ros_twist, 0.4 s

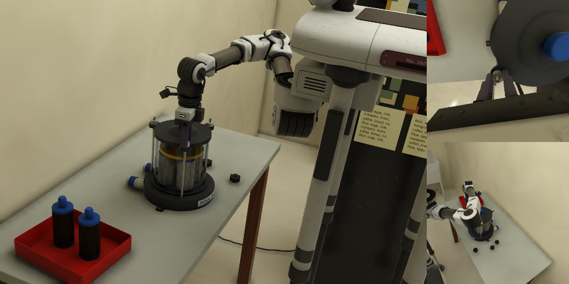R 542 32 241, 1 0 -100, 15 -99 0, 21. Base. Camera -6 1224 880, 32 -84 -43, -91 -40 9

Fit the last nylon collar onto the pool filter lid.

twist: {linear: {x: 0.000, y: 0.000, z: -0.002}, angular: {x: 0.00, y: 0.00, z: 0.00}}
gripper: {position: 0.042}
cmd_vel: {linear: {x: 0.000, y: 0.000}, angular: {z: 0.000}}
